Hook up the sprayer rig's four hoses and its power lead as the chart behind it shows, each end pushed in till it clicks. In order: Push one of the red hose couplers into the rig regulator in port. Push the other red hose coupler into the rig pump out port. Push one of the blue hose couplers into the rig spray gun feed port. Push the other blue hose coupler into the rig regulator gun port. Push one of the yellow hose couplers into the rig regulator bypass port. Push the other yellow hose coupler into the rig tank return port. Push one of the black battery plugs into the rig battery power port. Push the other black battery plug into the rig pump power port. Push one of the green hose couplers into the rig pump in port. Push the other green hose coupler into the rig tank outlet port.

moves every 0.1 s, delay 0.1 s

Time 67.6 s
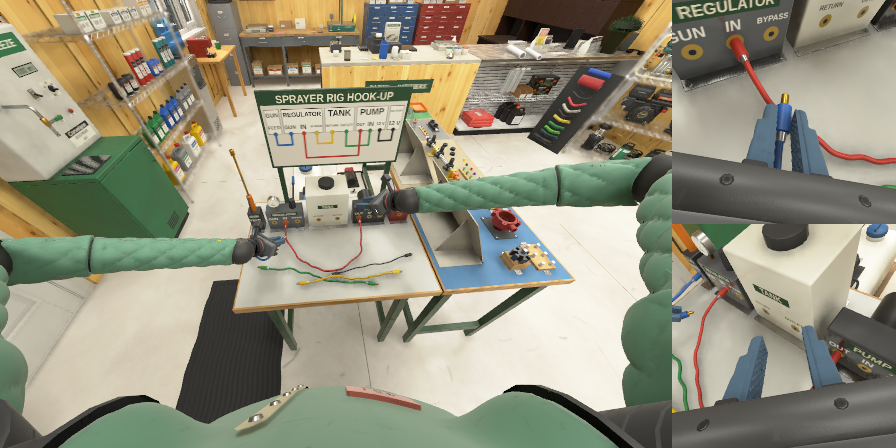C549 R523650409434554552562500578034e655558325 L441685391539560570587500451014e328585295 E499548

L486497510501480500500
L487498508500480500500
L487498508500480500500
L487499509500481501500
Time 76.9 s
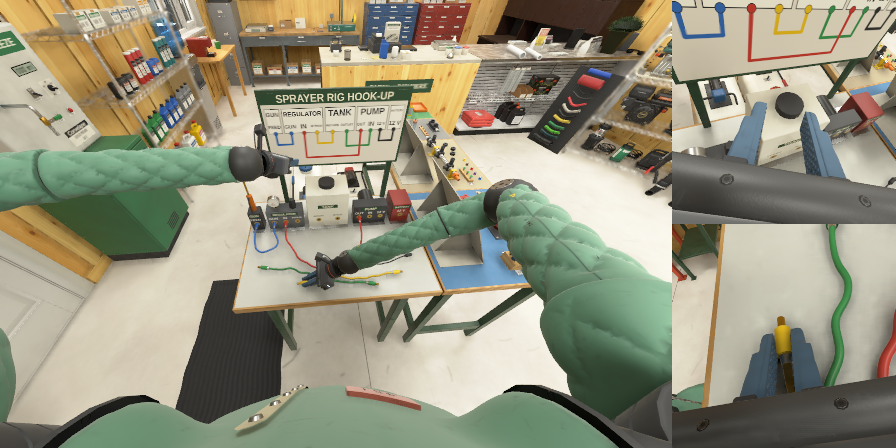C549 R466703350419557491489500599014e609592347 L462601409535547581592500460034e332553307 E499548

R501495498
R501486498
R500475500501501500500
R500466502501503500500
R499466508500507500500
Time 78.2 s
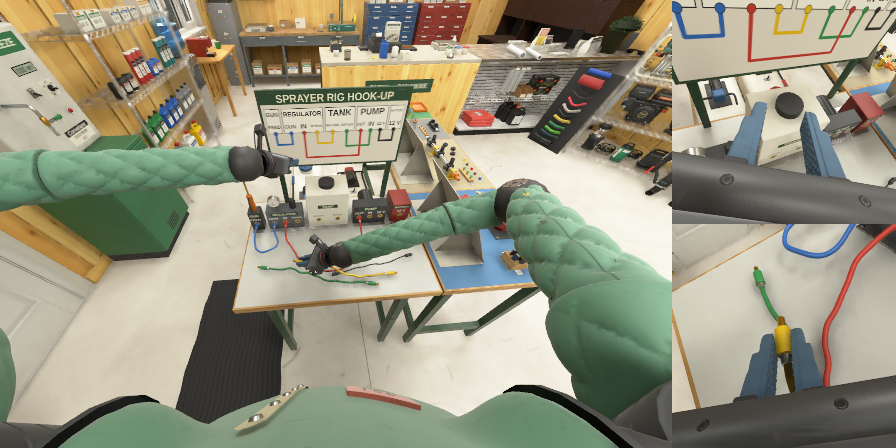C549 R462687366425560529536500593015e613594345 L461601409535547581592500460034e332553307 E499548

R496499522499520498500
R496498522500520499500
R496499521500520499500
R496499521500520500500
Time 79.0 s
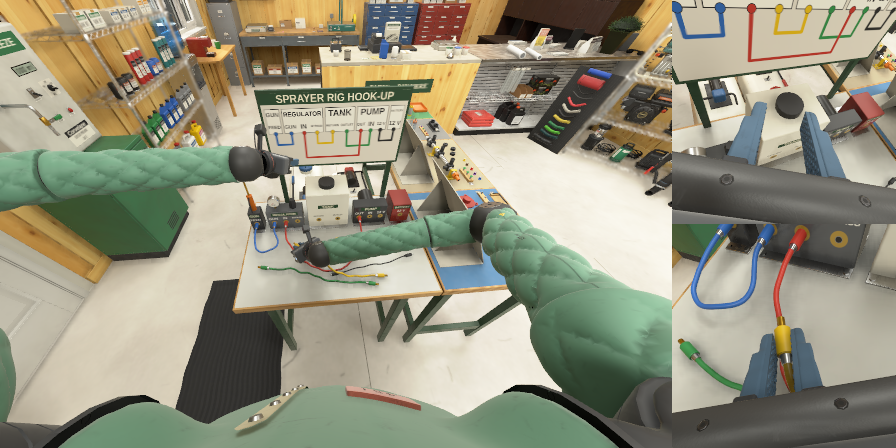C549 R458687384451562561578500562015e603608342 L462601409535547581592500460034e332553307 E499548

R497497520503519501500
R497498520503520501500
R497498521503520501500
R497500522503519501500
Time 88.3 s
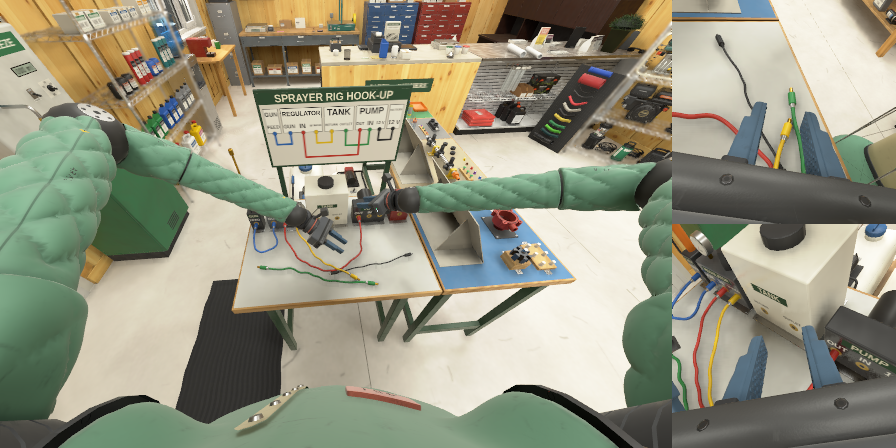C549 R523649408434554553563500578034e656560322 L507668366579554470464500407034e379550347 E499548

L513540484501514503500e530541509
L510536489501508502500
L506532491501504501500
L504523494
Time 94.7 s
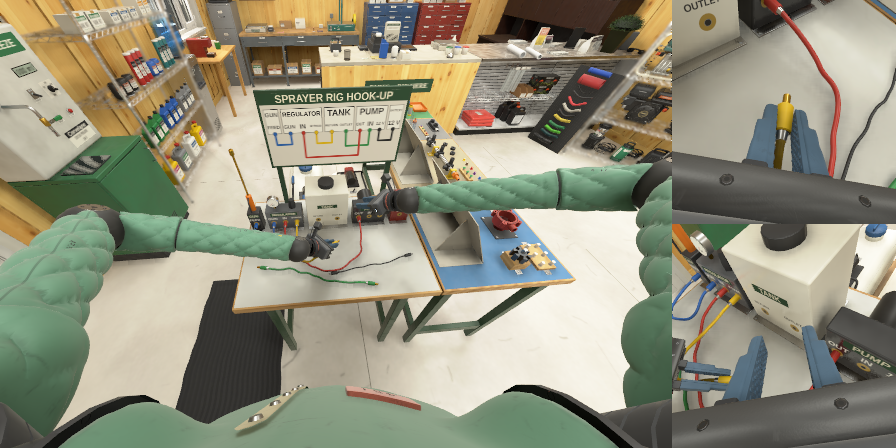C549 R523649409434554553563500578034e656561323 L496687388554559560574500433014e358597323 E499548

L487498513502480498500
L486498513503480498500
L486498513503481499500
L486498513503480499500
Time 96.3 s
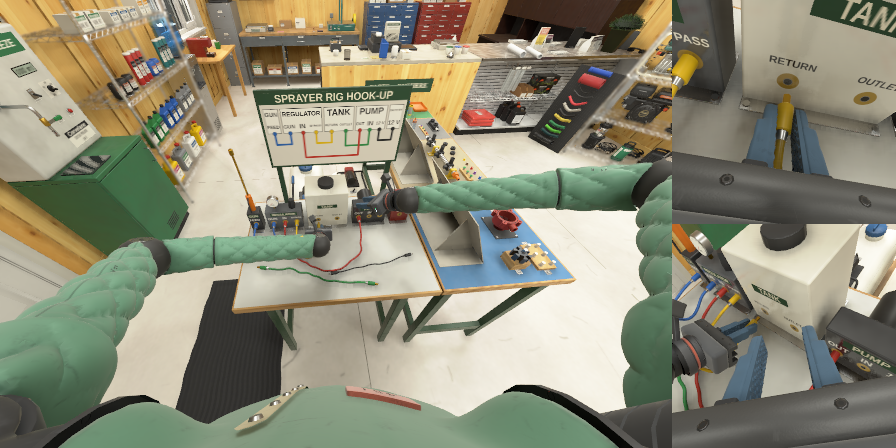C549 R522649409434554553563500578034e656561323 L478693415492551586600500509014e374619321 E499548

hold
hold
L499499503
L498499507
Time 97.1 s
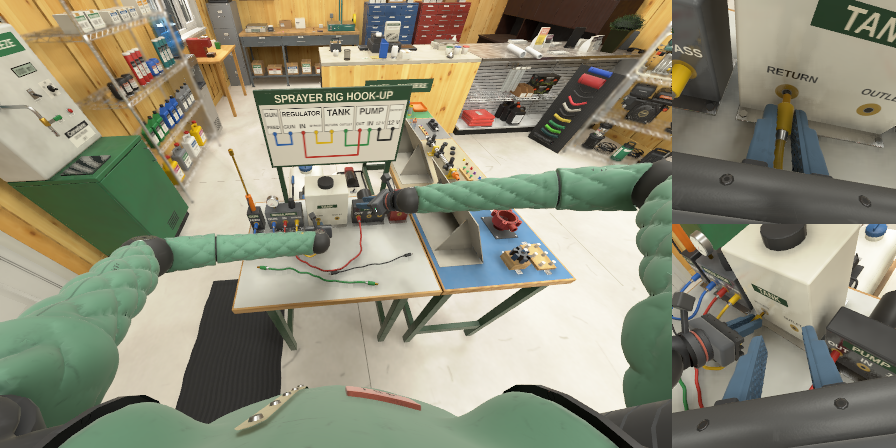C549 R522649409434554553563500578034e656561323 L478693419492551586600500509014e375619322 E499548

L499498503
L499498504
hold
hold
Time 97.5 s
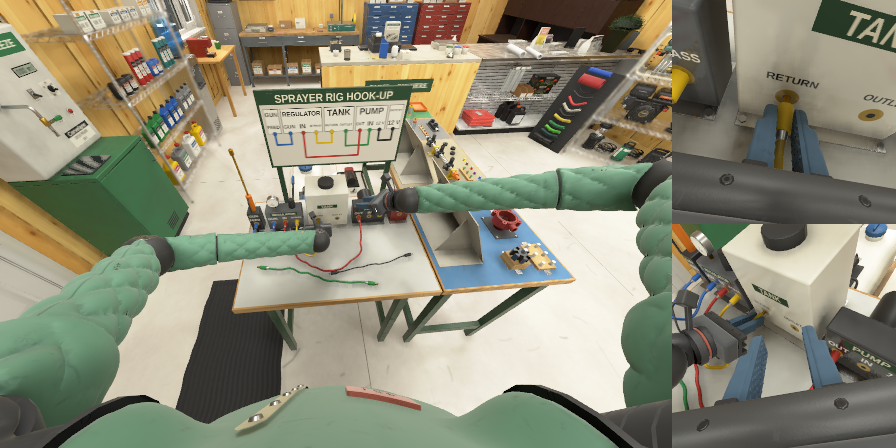C549 R522649409434554553563500578034e656561323 L477693421492550586600500509014e376619322 E499548

L499498501
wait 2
L499498503
L499498506
L499498509
L499498509
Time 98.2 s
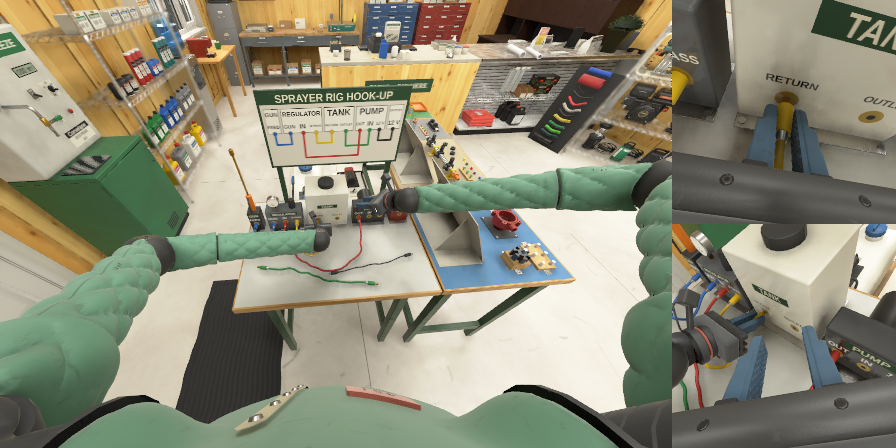C549 R522649409434554553563500578034e656561323 L477693422492550586600500510014e376619323 E499548

L499498509
L499498509
L498498510
hold
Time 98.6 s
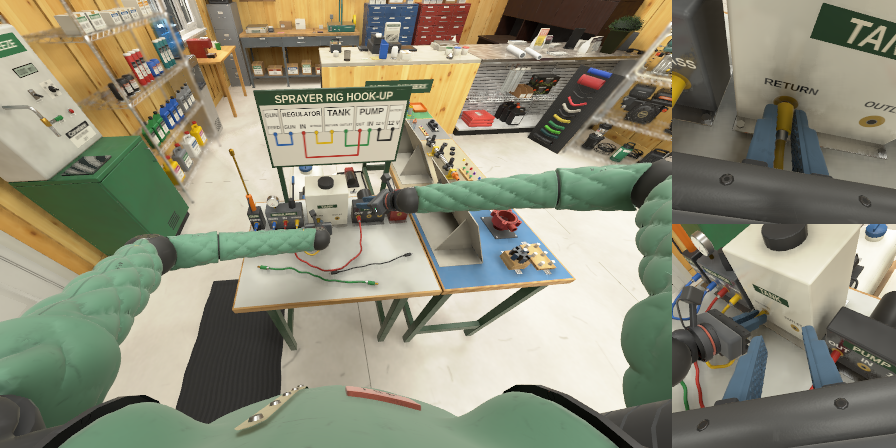C549 R522649409434554553563500578034e655561324 L477693424492551586600500510014e377619324 E499548

hold
hold
L499498503
L500498500
L500498498
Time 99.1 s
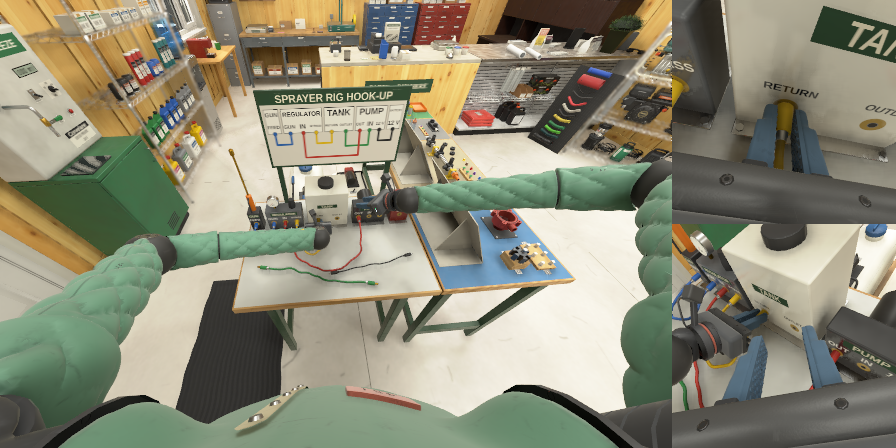C549 R522649409434554553563500578034e655561324 L477693424492551586600500510014e377619324 E499548

L500498497
hold
hold
R500489498500502500500 L500498498500500500519
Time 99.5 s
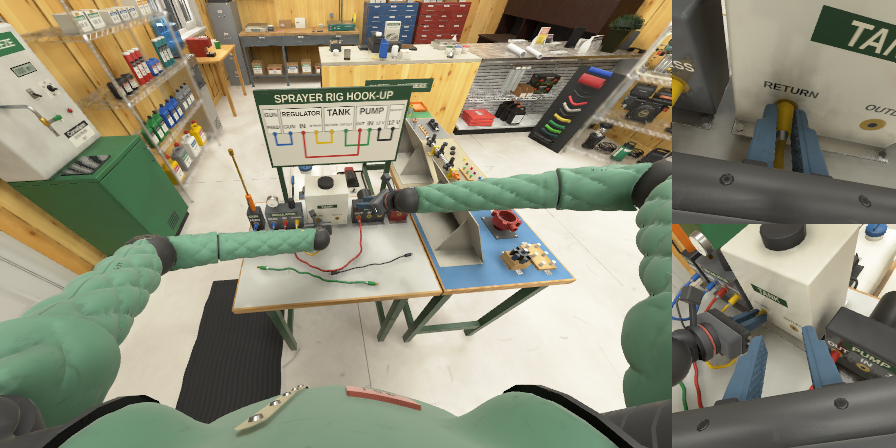C549 R522649409434554553563500578034e656561322 L477693423492550586600500510014e376619322 E499548

R500480499501504500500
R501470500501507501500 L500498499
R501463500501509501500 L499497499
R502454502502512502500 L499490495500501500500
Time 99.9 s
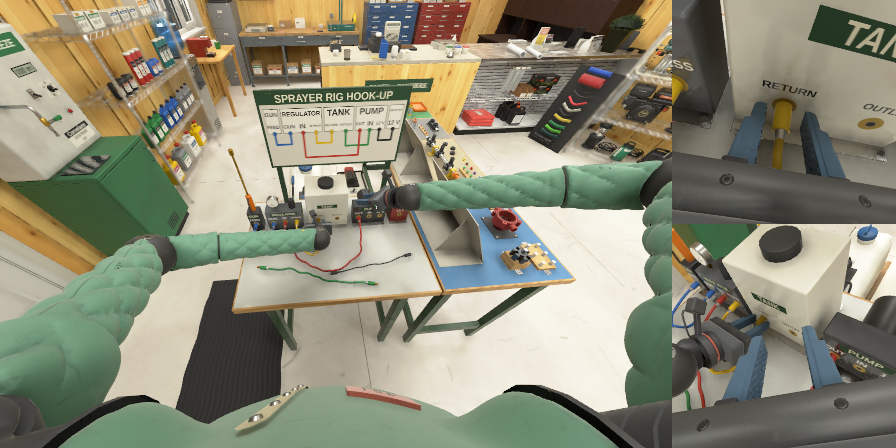C549 R523640409438553558568501573034e658557320 L477693423491550586600500510033e376619323 E499548

R502450501502513502500 L501482489
R503447500502513501500 L506474483500503500500
R503446501502513501500 L514470479500505500500
R502451501502513501500 L526472476500511500500e499487507
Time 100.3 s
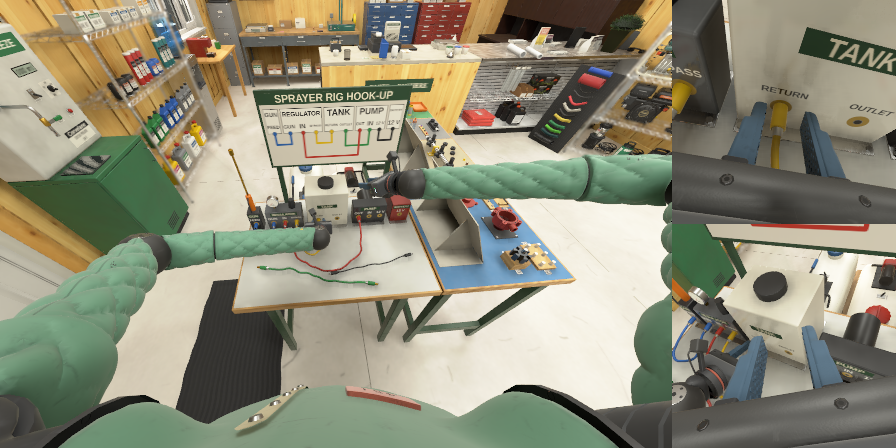C549 R524623410447551568579500561034e660554318 L479687420493550586600500508033e373617322 E499548

R502456501502512501500 L538478476499516500500e503488510
R501464500502509501500 L545486479499519500500e508491511
R501472500502507501500 L547495482499520500500e512495511
R500483500501504500500 L547498483500520500500e514494512
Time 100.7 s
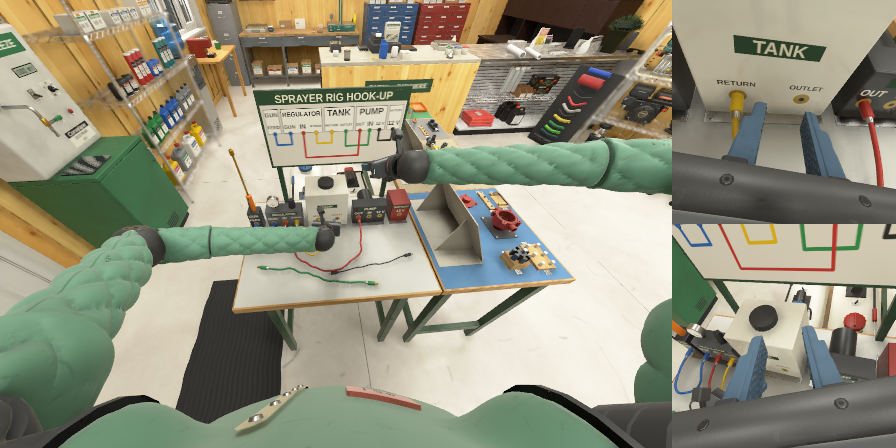C549 R526605411458548577588501548034e661548318 L493678411510551585599501488033e373612326 E499548

R499493499 L546499483500520499500e516494513
L545498483500520499500
L546498483499521500500
L546498483499520500500
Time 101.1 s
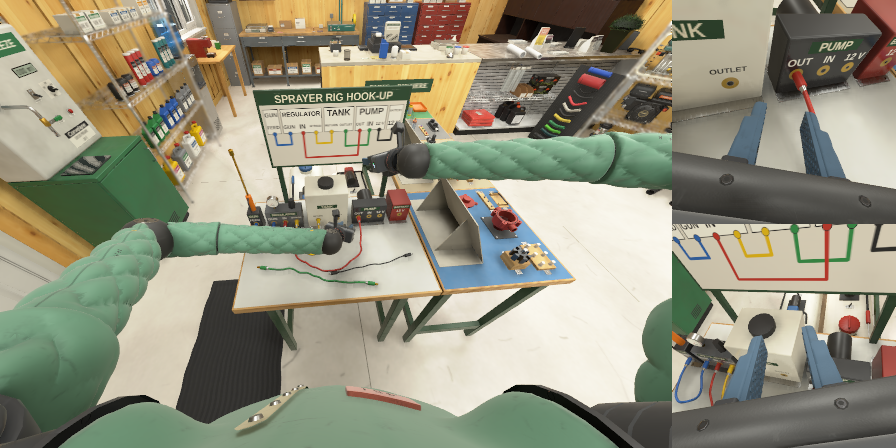C549 R526601411461547579590500545034e661547318 L515678403537551578590500457033e380609331 E499548

L546498482499520500500
L545498481500520500500
L544498482500520500500
L545499481499520500500
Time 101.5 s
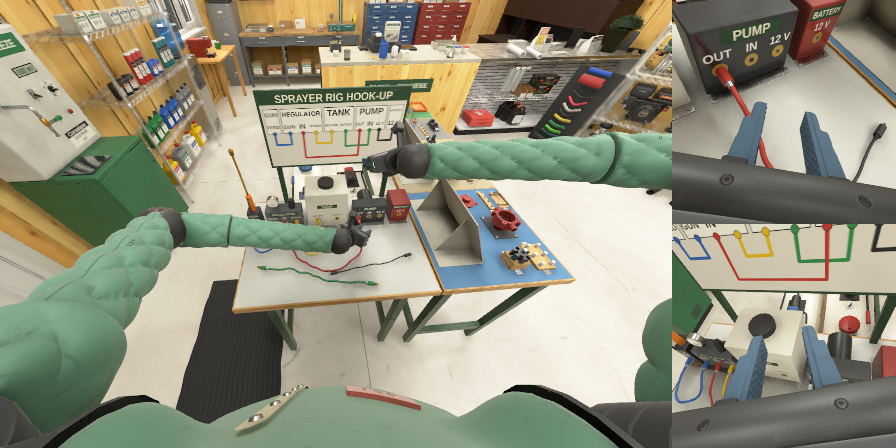C549 R526601411461547579590500545034e660547318 L534678396557552564575501433033e388604338 E499548

L544498482499520500500
L543498482500520500500
L544498480500521500500
L543503481499520501500
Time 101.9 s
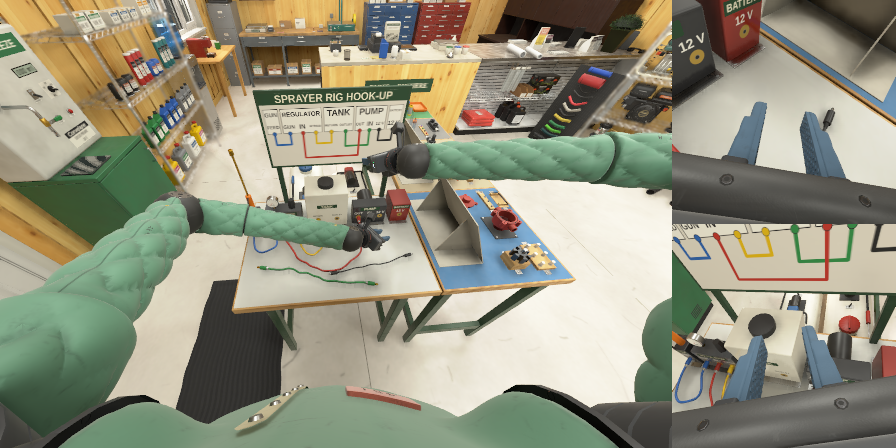C549 R526601411461547579590500545034e660547318 L551678390571552547555500417033e398599344 E499548

L543508482499519501500
L537517485500516500500
L527525489500511500500
L516527493500506500500
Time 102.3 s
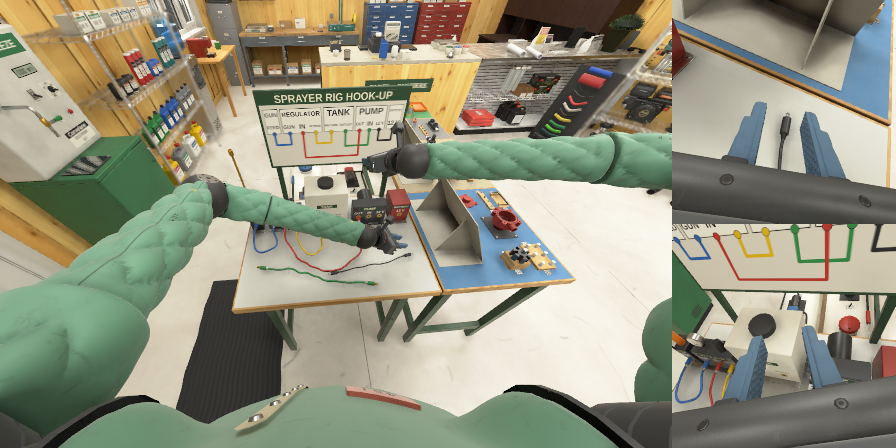C549 R526601410461547579590500545034e660547318 L568682384581553527532500405033e414593351 E499548

L508522497500503500500
L501512499
hold
hold
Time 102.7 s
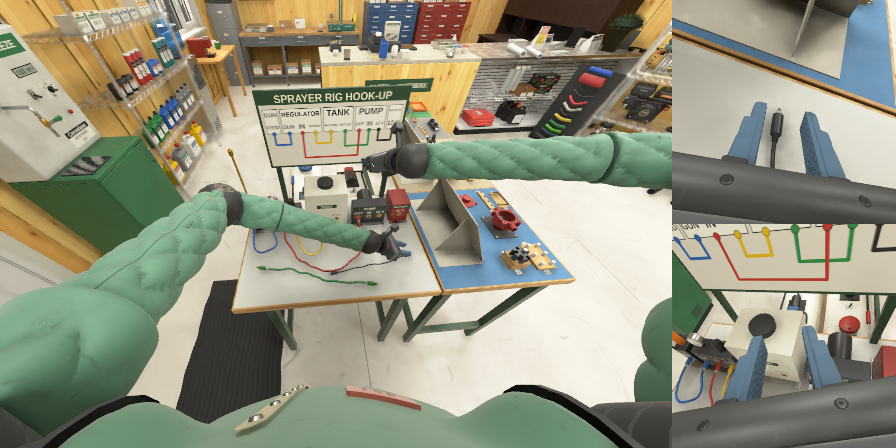C549 R525601410461547579589500545034e660547318 L573692382582553522526500403033e420599349 E499548

hold
hold
L499499499
L500503499
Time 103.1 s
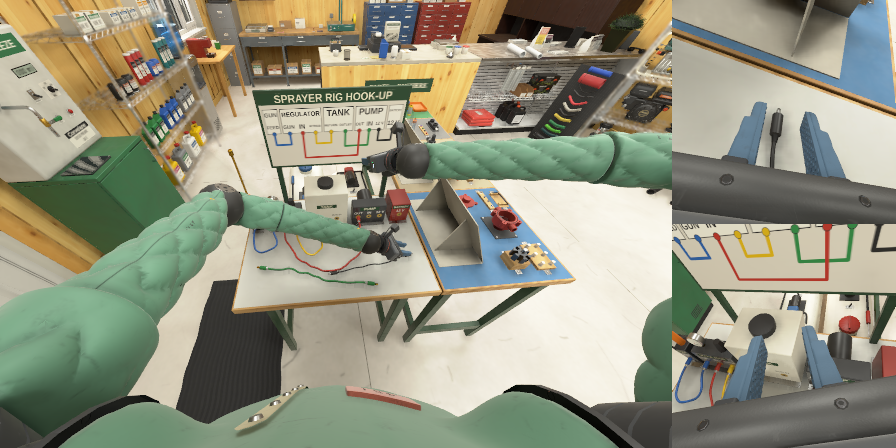C549 R525601410461547579589500545034e660547318 L573692382582553522526500403033e421599350 E499548

L502509500500499500500
L505514501
L506518501500499500500
L505518501
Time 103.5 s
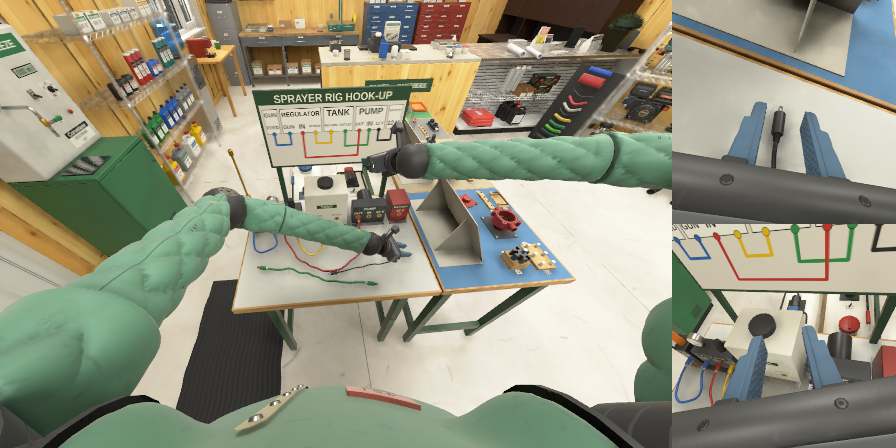C549 R525601410461547579589500545034e660547318 L575695383582553523527500404033e422602348 E499548

L504514500
L503510499
L501506500
L499503499
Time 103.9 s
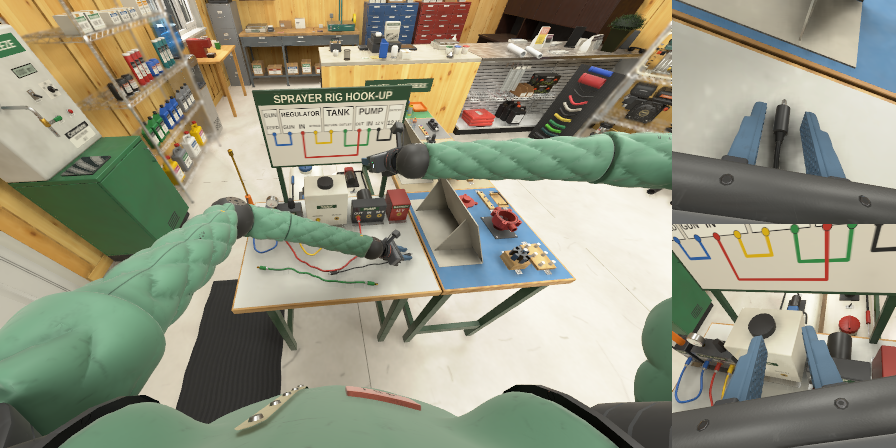C549 R525601410461547579589500545034e659547318 L577703383582553523527500404033e426608346 E499548

hold
hold
L499500498500499501467
hold
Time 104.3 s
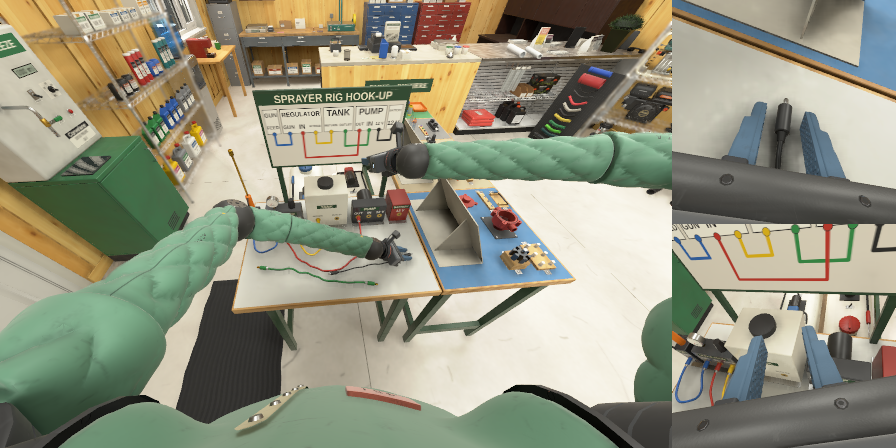C549 R525601411461547579589500545034e660547319 L577703384582553523527500404033e426609346 E499548

L499500498500500500500
hold
L499500500
hold
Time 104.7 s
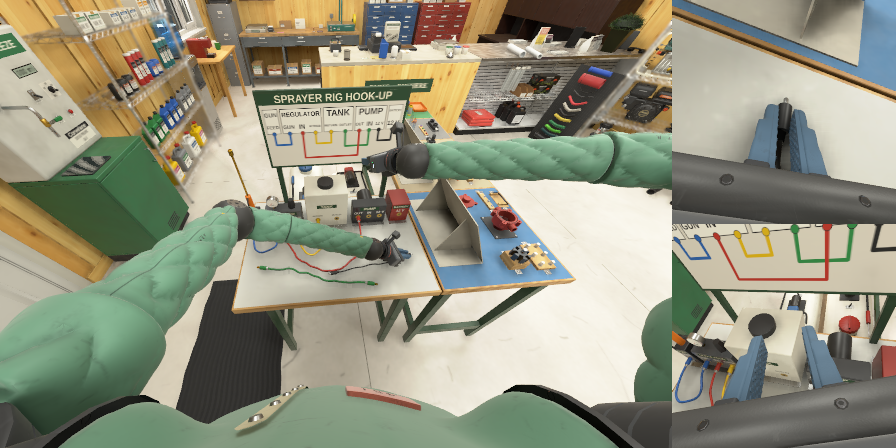C549 R525601411461547579589500545034e660547319 L577703383582553523528500404013e426609346 E499548

L499498500
L499491500
L499482499
L499471500500499500500
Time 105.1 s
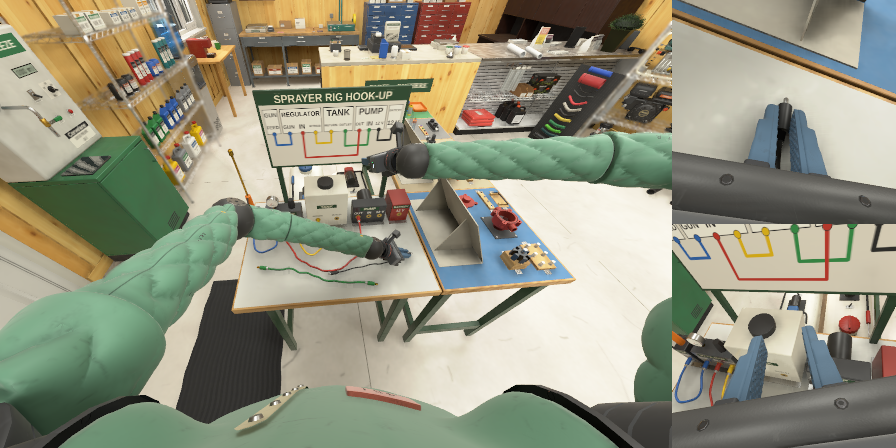C549 R525601411461547579589500545034e660547318 L577701384581553524528500404012e426608346 E499548

L500465502500496500500
L500468506500491500500e502487506
L501475510500486501500e503499501
L500486514500483501500e507510497
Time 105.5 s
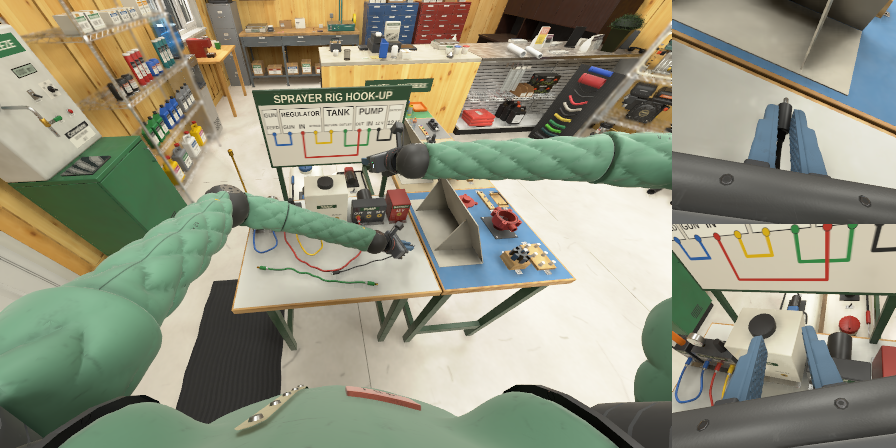C549 R525601410461547579589500545034e660547318 L577689386579553531536500407012e424599350 E499548

L500494515499481501500e512514495
L500498515499481502500e515516494
L500498515499480502500e518516494
L499498513499481502500
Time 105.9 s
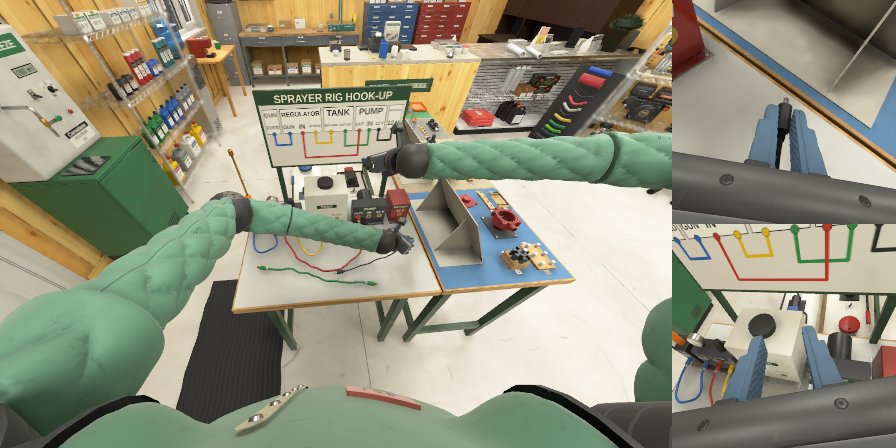C549 R525601411461547579589500545034e660547318 L577687393567556549559500420012e426604348 E499548

L499498513499481502500
L499498514499481502500
L499499514499480501500
L499498514500480500500
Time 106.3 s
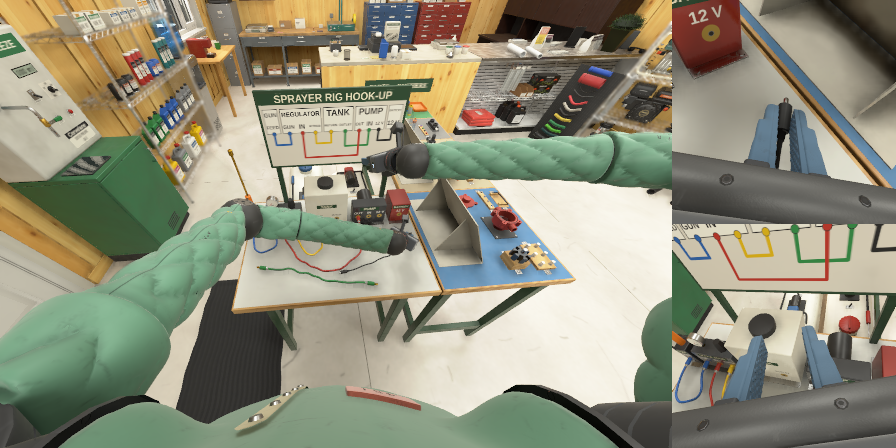C549 R525601410461547579589500545034e659547318 L577687399550559564579500438012e432609346 E499548

L499498514501481500500
L499497513501481500500
L498497513502481499500
L499497513503481499500
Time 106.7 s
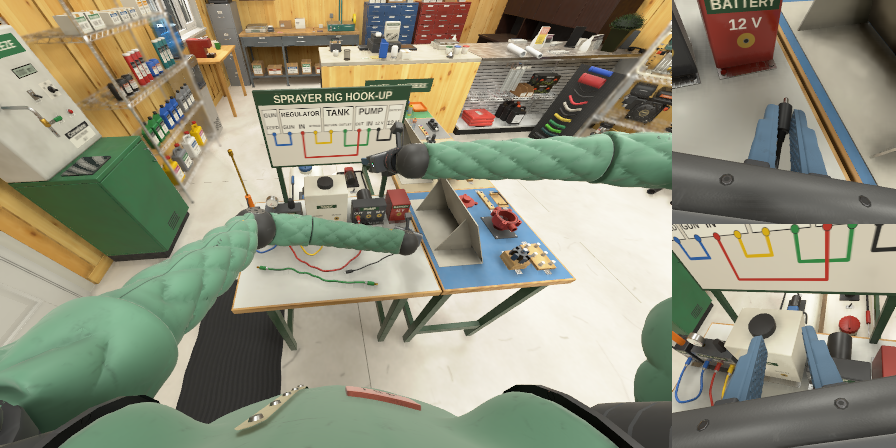C549 R525601410461547579589500545034e659547319 L577686405531558575593500462012e440614343 E499548

L499498513503480499500
L499496513503481500500
L498498512503481500500
L497500517503482500500
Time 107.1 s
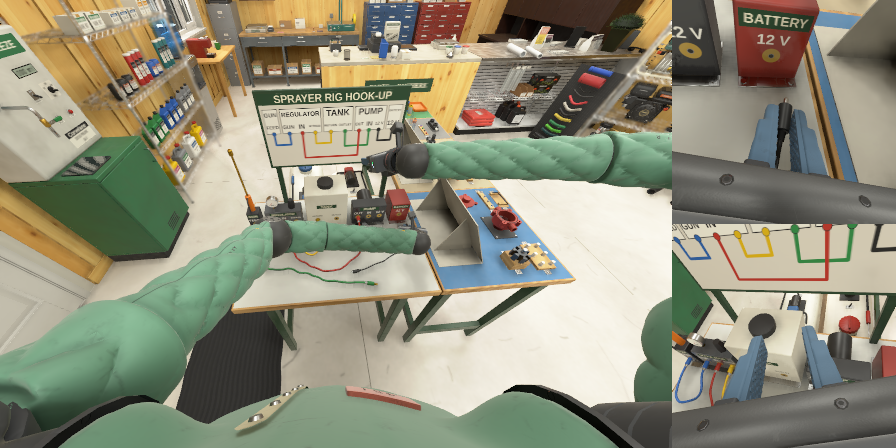C549 R525601411461547579589500545034e659547319 L576686412507555584600500492012e454620339 E499548

L497504521502484500500
L497508524501489500500
L497511525501494500500
L496511521
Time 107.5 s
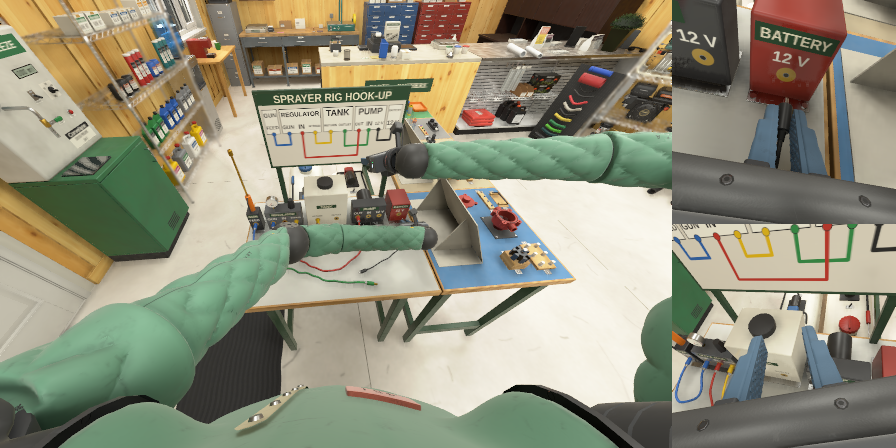C549 R525601411461547579589500545034e659547319 L575690421492553584600501509012e463621336 E499548

L497507514
L498503507
hold
hold
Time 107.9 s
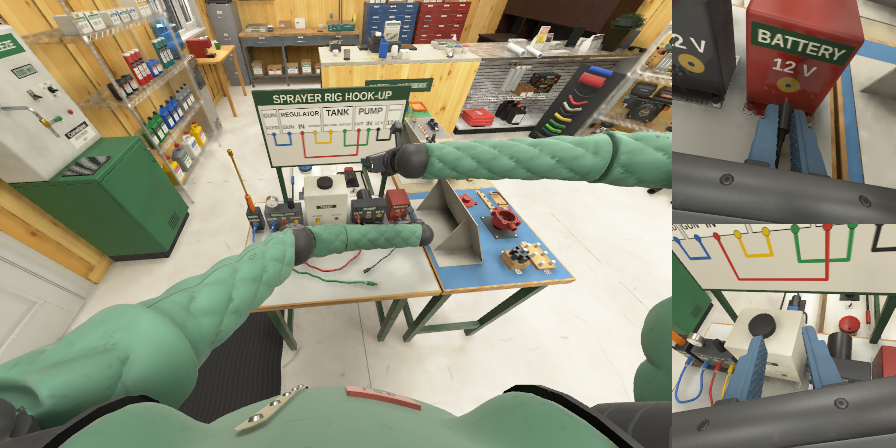C549 R525601410461547579589500545034e659547319 L575693426492553585600500509012e467621335 E499548

hold
hold
hold
L499498502500499500500
L498497506
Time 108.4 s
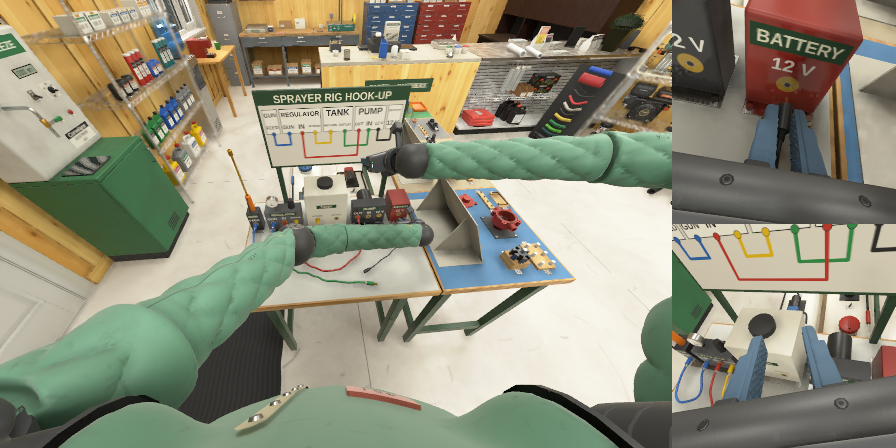C549 R525601411461547579589500545034e659547319 L575693426492553585600500509012e468621335 E499548

L498497507
L498498507500500499500
L498498506
L498497505
